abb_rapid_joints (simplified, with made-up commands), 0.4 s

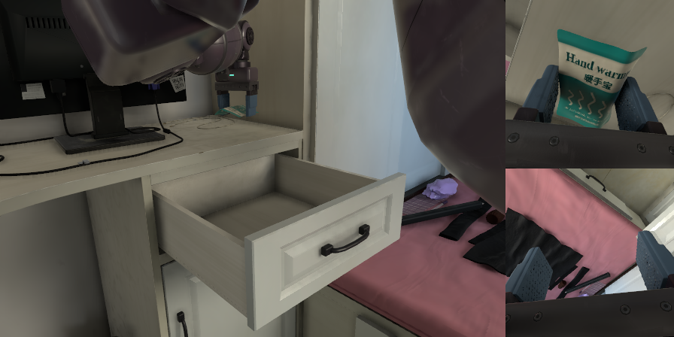R joints 83 67 -40 143 -97 105 -90, 519 -167 282, 0 0 -100, 0 100 0, 94. L joints 100 53 -42 54 67 -97 -2, 897 329 243, -1 1 -100, 35 94 0, 63. Torso joints 73. Camera -1 214 369, 95 9 -30, 8 -100 -3
T_ROB_R: MoveAbsJ [83.4,67.1,-40.1,142.6,-96.6,105.2,-90.4], v10, fine, tool0;
T_ROB_R: g_MoveTo 94.0;
T_ROB_L: MoveAbsJ [100.1,53.3,-42.2,54.5,67.1,-97.3,-2.5], v10, fine, tool0;
T_ROB_L: g_MoveTo 63.1;
Set_torso [73.0];

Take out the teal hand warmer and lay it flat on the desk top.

T_ROB_R: MoveAbsJ [83.3,67.1,-40.1,142.6,-96.6,105.1,-90.5], v10, fine, tool0;
T_ROB_L: MoveAbsJ [101.6,48.3,-43.4,41.8,64.1,-91.6,-7.8], v150, fine, tool0;
T_ROB_L: g_MoveTo 63.0;
